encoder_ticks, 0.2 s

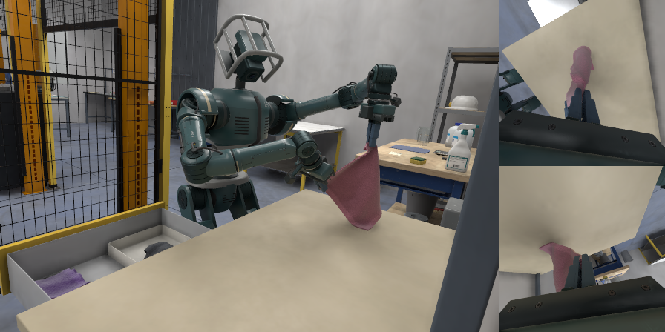R joints 64 28 -62 96 -86 71 -28, 460 22 279, -6 68 -73, -99 2 10, 3. L joints 111 22 -92 67 -74 103 -70, 541 134 436, 0 0 -100, 90 -43 -1, 4. Torso joints 376. Base. Camera 1024 -820 568, -72 65 -24, 66 75 8
2782,2367,1339,3138,1066,2854,1726,3,3312,2303,997,2808,1205,3221,1255,4,376,0,0,2048

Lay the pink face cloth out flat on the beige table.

2826,2377,1333,3133,1078,2917,1717,0,3307,2305,1003,2813,1199,3221,1188,0,376,0,0,2048
